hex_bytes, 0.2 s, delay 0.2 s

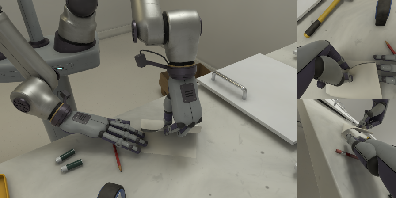R -132 523 473, 28 96 -8, 93 -29 -21, 34, tips 61 115 82, 33 158 105, 6 171 109, -22 162 105. L 34 433 453, -25 93 28, -36 -36 86, 0, tips 15 -42 138, 23 -54 138, 6 -33 84, -11 -28 70. Camera 1222, -2 60 80, 100 4 0

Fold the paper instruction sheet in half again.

7FB7F481A800800800AE78008008008008008008008008008008008008188038117F380483EFFF800800800800800800800800800800800800
